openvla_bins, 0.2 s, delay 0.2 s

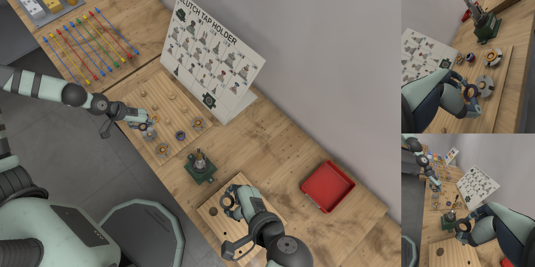R 65 162 556, -42 30 86, 9 -92 37, 17, tips 13 19 104, 13 60 105, 5 38 53, -8 37 47. L -214 -25 876, 2 39 92, -98 17 -5, 18, tips 14 -18 91, 15 -59 91, 6 -37 53, -8 -35 48. Base. Camera 847, -3 -38 -93

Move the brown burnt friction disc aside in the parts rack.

127 128 128 128 128 128 5 128 128 128 128 128 128 128 128 128 128 128 128 117 121 140 128 127 124 9 128 128 128 128 128 128 128 128 128 128 128 128 128 128 128
